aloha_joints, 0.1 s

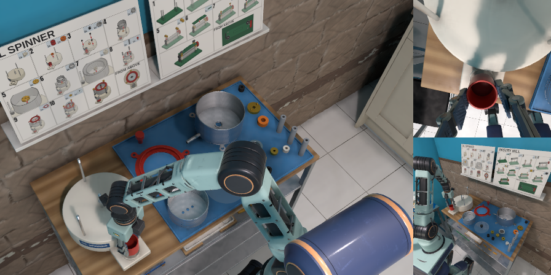R joints -10 27 17 108 -11 46 19, 455 185 103, 0 0 -100, 22 -97 0, 51. Torso joints 302. Base. Camera -3 526 1445, 32 -48 -82, -78 -62 6
[-0.176, 0.477, 0.290, 1.888, -0.184, 0.804, 0.337, 0.37, 0.302, 0.000, 0.000, 0.000]

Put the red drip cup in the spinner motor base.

[-0.177, 0.512, 0.285, 1.882, -0.188, 0.785, 0.335, 0.30, 0.302, 0.000, 0.000, 0.000]
